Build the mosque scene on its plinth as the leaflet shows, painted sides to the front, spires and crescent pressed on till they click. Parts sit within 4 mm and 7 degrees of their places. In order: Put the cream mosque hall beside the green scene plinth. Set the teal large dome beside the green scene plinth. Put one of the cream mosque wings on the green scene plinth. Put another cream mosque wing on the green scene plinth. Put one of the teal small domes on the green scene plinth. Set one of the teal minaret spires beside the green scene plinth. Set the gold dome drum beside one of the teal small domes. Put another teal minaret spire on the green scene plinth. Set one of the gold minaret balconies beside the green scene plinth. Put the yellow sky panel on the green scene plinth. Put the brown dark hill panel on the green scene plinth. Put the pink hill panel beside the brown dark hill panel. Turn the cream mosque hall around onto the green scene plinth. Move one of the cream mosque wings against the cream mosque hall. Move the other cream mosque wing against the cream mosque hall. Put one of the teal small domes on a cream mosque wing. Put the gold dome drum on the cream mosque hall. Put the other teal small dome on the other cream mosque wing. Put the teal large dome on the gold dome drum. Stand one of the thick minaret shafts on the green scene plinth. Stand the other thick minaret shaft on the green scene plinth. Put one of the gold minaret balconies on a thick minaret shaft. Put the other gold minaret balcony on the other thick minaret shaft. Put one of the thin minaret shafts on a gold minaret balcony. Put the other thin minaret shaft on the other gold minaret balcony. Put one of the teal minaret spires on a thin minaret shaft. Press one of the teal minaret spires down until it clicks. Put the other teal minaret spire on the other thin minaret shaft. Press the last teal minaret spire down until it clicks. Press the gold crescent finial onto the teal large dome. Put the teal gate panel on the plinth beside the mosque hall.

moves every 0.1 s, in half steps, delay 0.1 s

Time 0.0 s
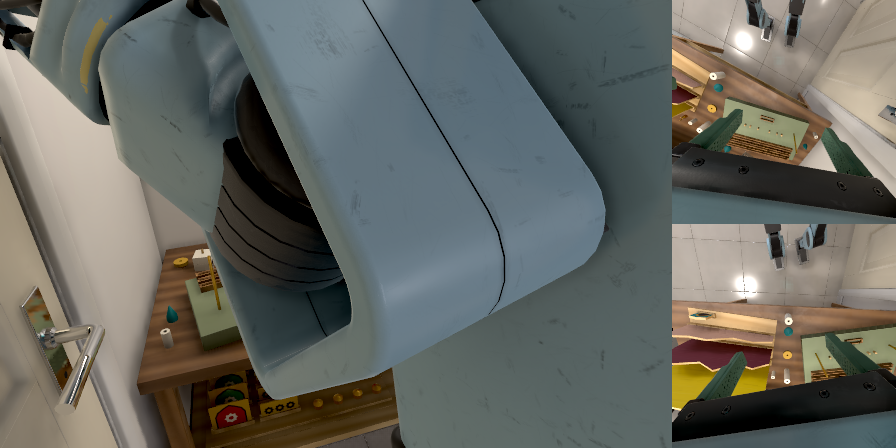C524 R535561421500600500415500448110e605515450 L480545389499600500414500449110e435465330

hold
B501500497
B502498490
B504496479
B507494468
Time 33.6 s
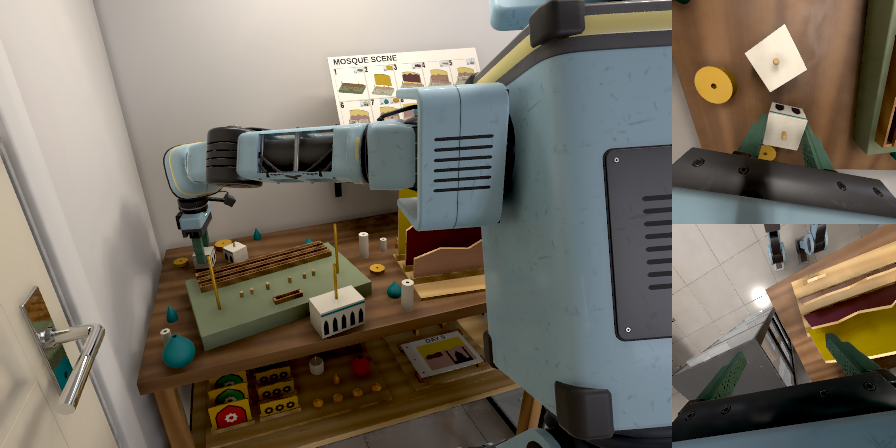C524 R625561465500600500400500495110e698529468 L411617477499600500503500400044e453541416

L535432450499528498500
L539430441500530500500
L542428437501532497500
L545428436499532498500
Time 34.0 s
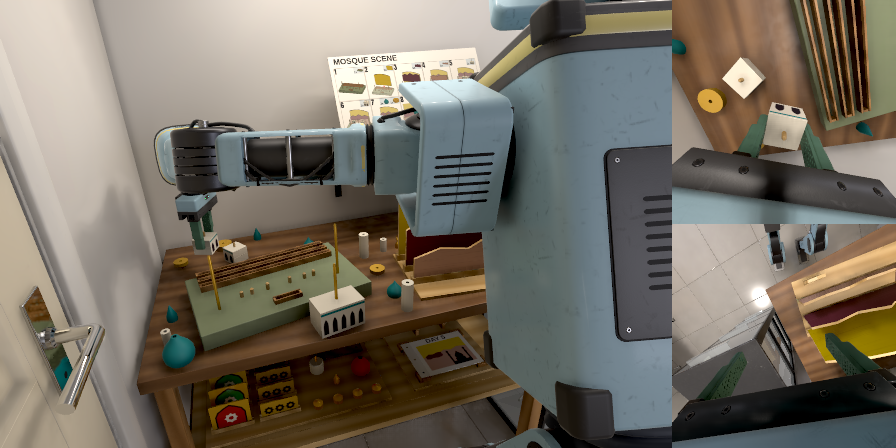C524 R625561465500600500400500495110e698529468 L418604467499600500485500401044e449538399

L546430433499532498500
L547436430499534498500
L549442426499534498500
L552450423499532498500e513520421
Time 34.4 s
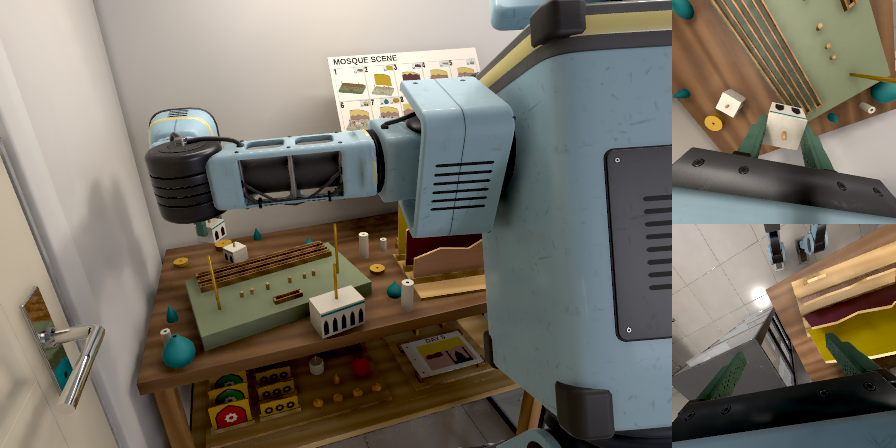C524 R625561465500600500400500495110e698529468 L429588450499600501458500409044e450540375

L554458417499532498500e518524423
L556472414497534499500
L558484413497534499500e530502416
L558506413498532496500e537486411
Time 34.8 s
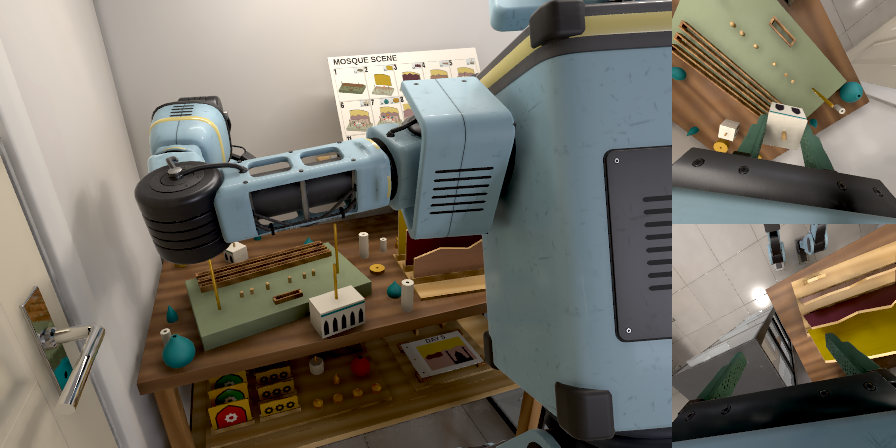C524 R625561465500600500400500495110e698529468 L441581432498600501437499422044e455543357

L555526417498532496500
L546554433499534498500
L535580450499534498500e537512442
L521592466499530498500e526512464
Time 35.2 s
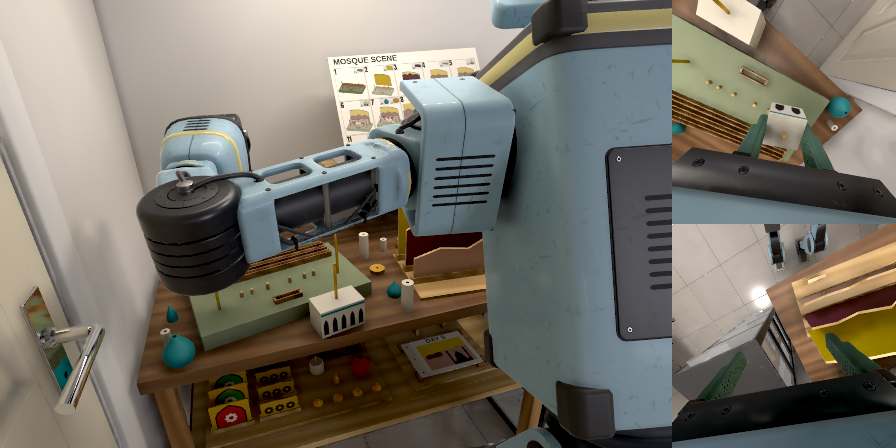C524 R625561465500600500400500495110e698529468 L451593417499600500420499440044e464543341

L510592481500528500500e515510481
L506578490500524500500
L503560496500518500500
L502534499500510500500
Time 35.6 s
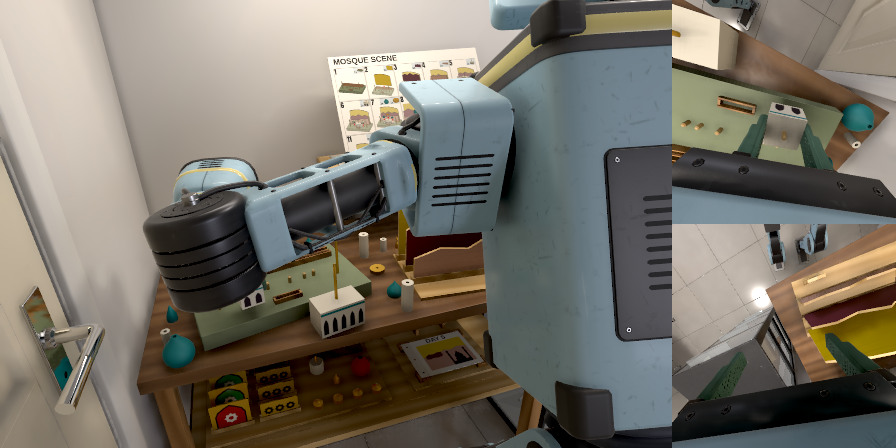C524 R625561465500600500400500495110e698529468 L452610415500600500410499456044e466544339

L500512500
hold
hold
L500506500
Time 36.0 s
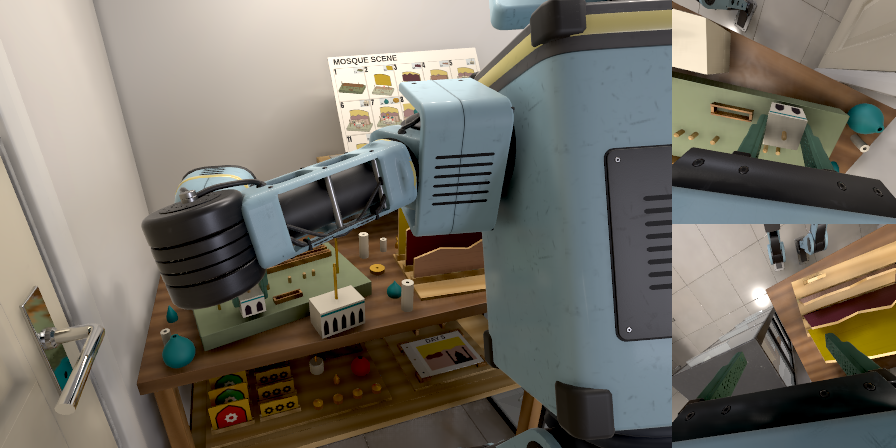C524 R625561465500600500400500495110e698529468 L452611415500600500410499457044e465544339

L499514503
L498514501
L498508501e499506503
Le501510502
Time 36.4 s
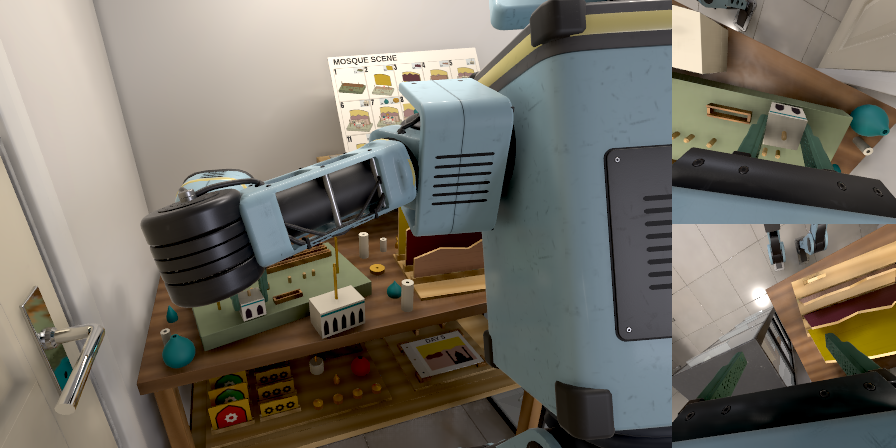C524 R625561465500600500400500495110e698529468 L452614415499600500410499457044e465544340

hold
L500502500499500498500
hold
hold
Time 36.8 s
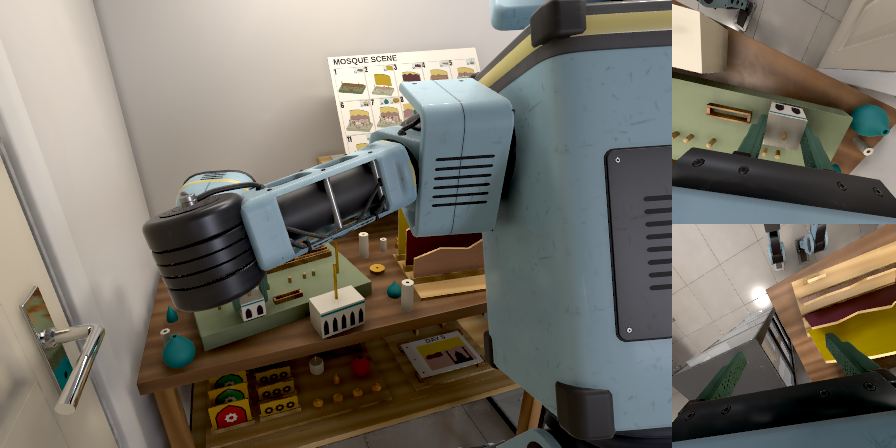C524 R625561465500600500400500495110e698529468 L452614415500600499410500457044e465545340

L500504500500500500511
hold
hold
hold
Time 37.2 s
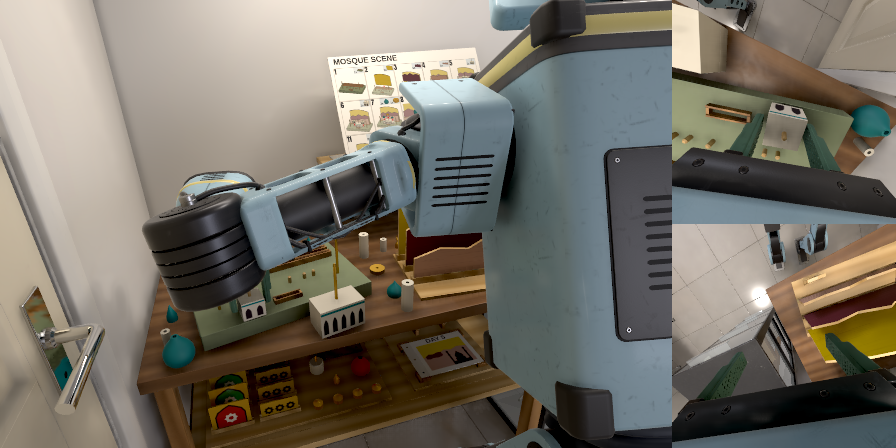C524 R625561465500600500400500495110e698529468 L452614415500600499410500457055e465545340

L500494500
L500472500
L500446500
L499422503500496500500e503496496
L498410505500492500500e500500500
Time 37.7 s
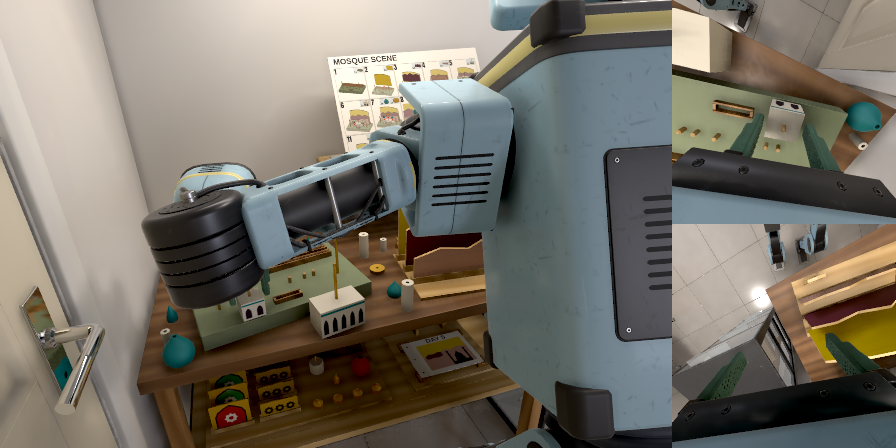C524 R625561465500600500400500495110e698529468 L452608415500600499410500457055e465543339

L496406514500488500500e490494515
L489410526500484500500e478488527
L478426548500482500500
L468450569498484501500e457468568
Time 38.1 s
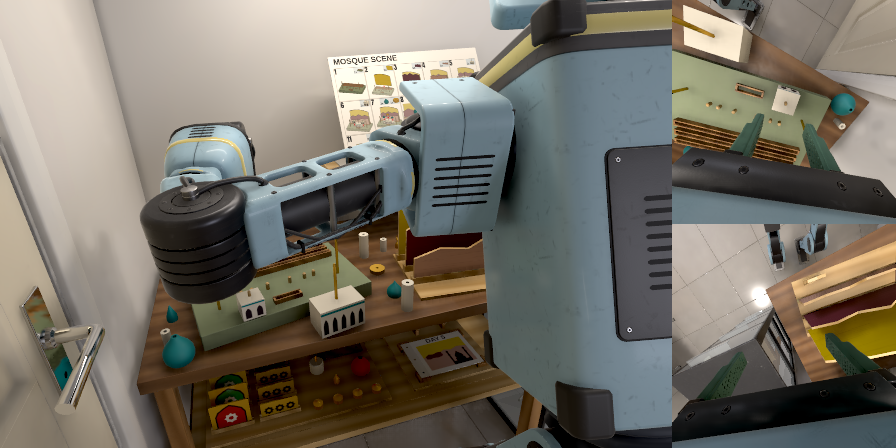C524 R625561465500600500400500495110e698528468 L450586419500600500415500448055e461541345

L462480583497484499500
L461504589500484500500
L459518589501484502500
L460526587501484502507
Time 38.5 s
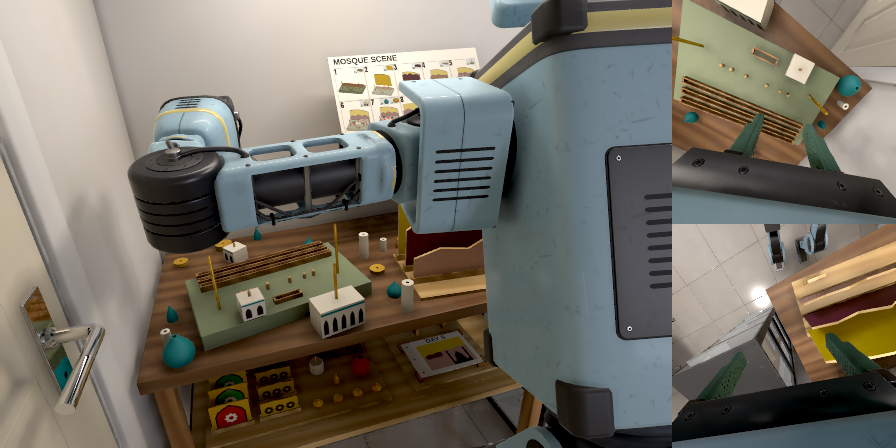C524 R625561465500600500400500495110e698528468 L443583437500600499422500438055e453536363

L462530586501484502500
L461532581501486502500
L467530570501488502500
L474524554503490501500
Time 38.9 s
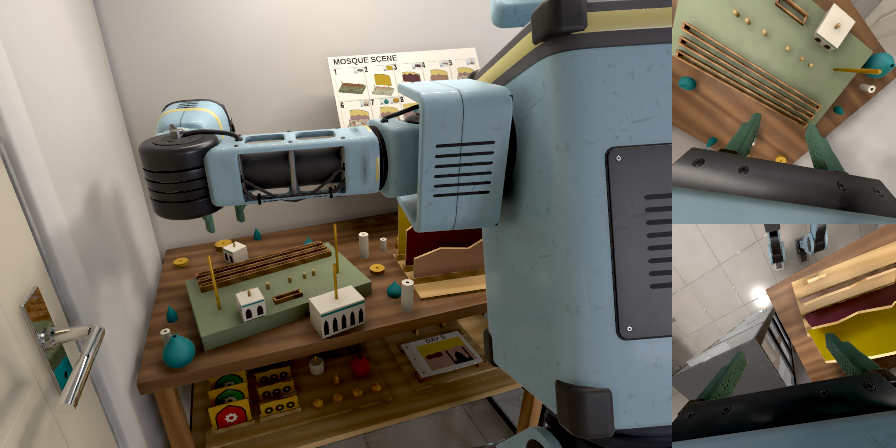C524 R625561465500600500400500495110e698528468 L434589455500600499429499429062e449536381

L485514531503494501500
hold
hold
hold
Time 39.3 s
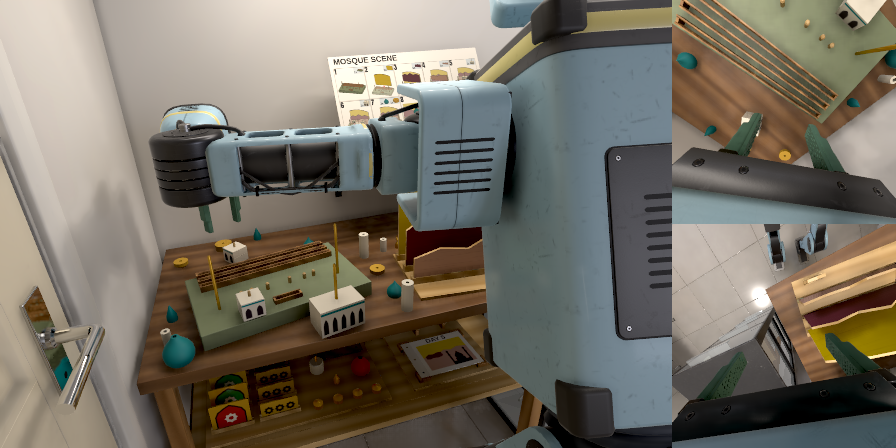C524 R625561465500600500400500495110e698528468 L432592461500600500432500427062e449536385

L500502500
R500502500
R500504500e503496496 L499502498e501494502
Re503490494 L499502498e499482503
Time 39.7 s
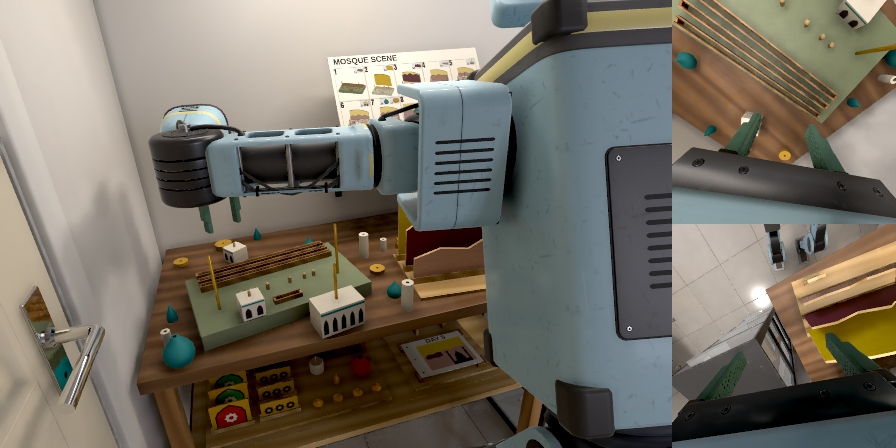C524 R625562465500600500400500495110e698528468 L432592460500600500432500427062e449536384

Re505484488 L500502500500500500500e500472504
Re505480484 Le501466506
Re508476480 Le501460506
Re507474478 Le502458508
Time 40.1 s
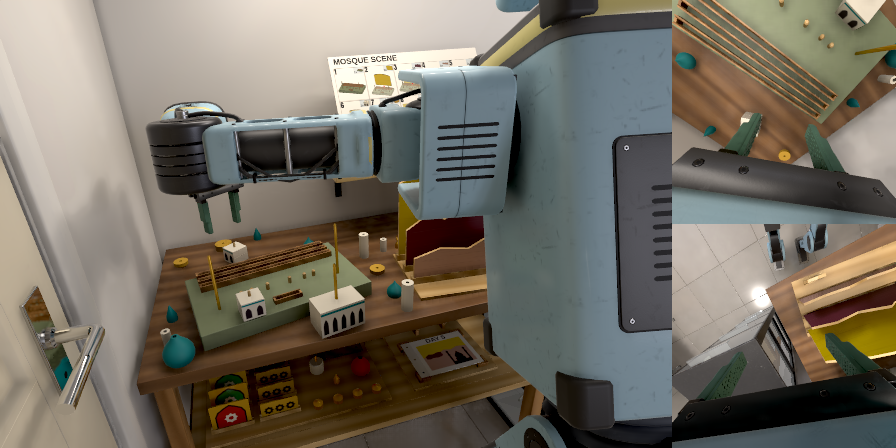C524 R625561465500600500400500495110e700523464 L432592461500600500432500427062e449528385

Re506474477 Le502460508
Re505472475 L500500500e502464508
R500500500e503474476 Le502468508
R500498500e503478480 L500500500e504474507
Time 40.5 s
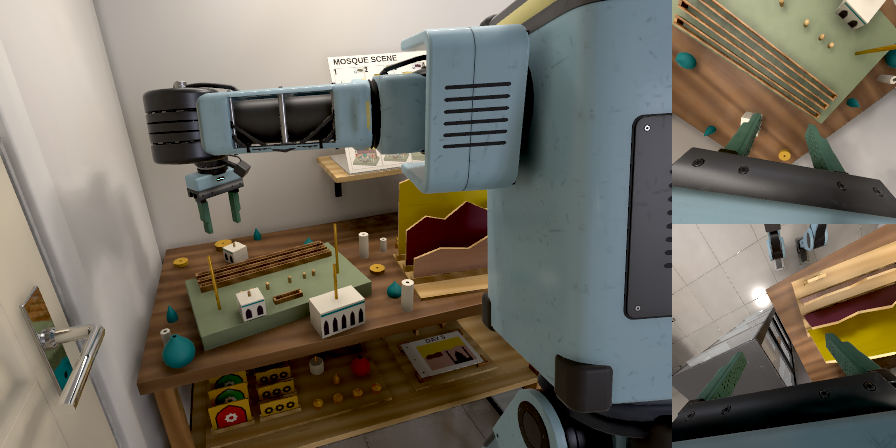C524 R625562465500600500400500495110e700518459 L432592460500600500432500427062e449520386

Re501484484 L500496500e503482505
R500498500 Le501490502
hold
R500500500
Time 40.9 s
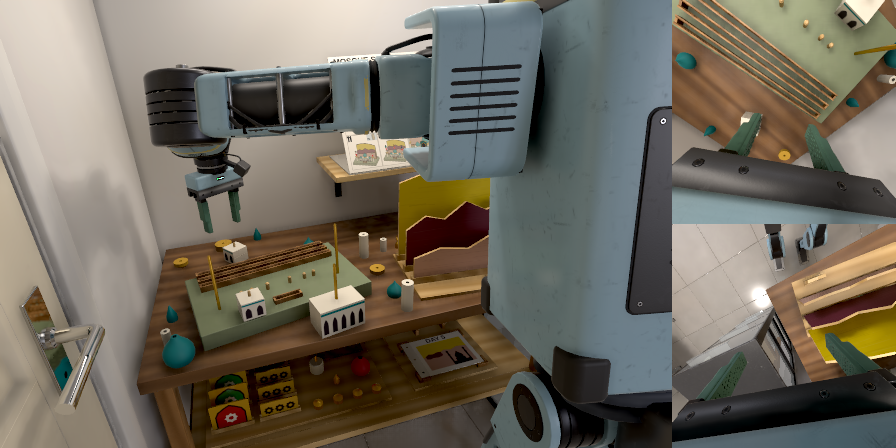C524 R625561465500600500400500495110e701515457 L432592460500600500432500427062e450518387

hold
hold
hold
L496516522
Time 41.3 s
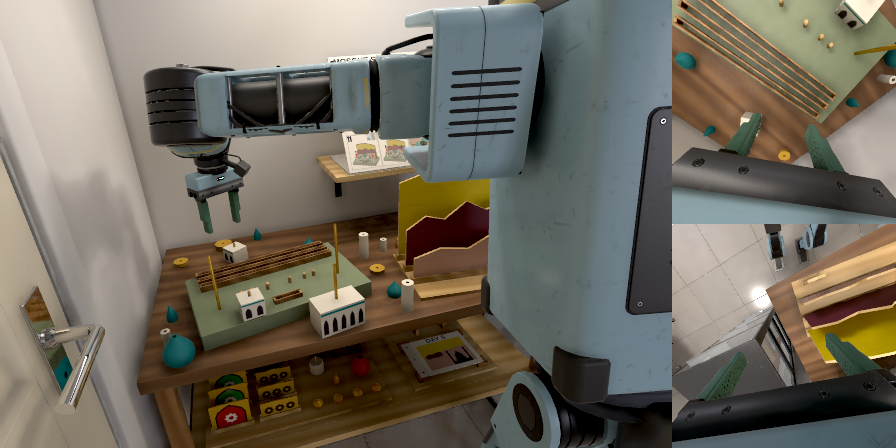C524 R625562465500600500400500495110e701515457 L432592460500600500432500427062e450518387

L493534547500498500500
L492550565
L490556575501498502500
L488556576
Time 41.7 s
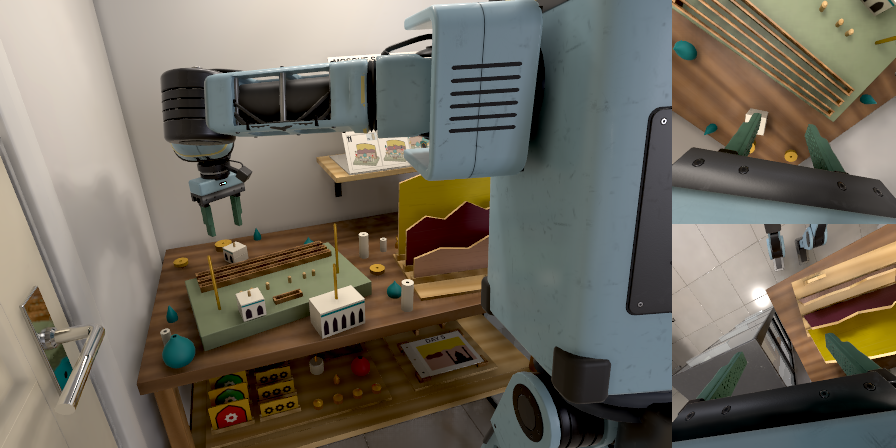C524 R625561465500600500400500495110e701515457 L430600471500600499433500426062e453521404

L489552569
L490542557503498501500
L494530544
L496516522
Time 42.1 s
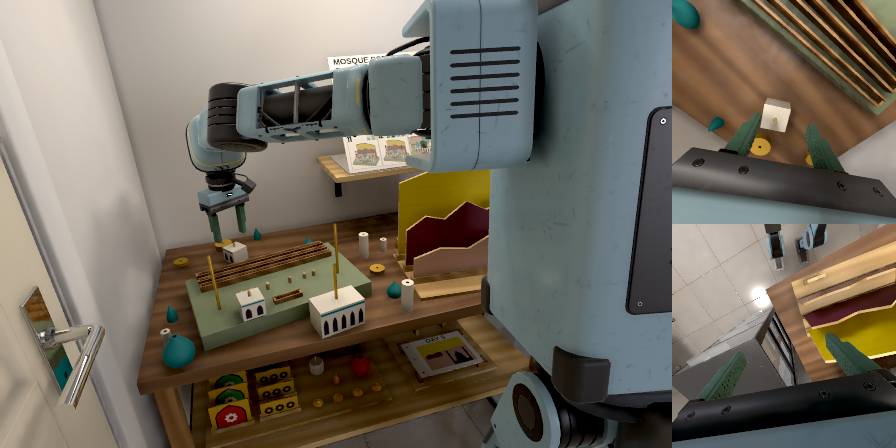C524 R625561465500600500400500495110e701515457 L429610484500600500433500425062e460527418

hold
L498500501
hold
hold
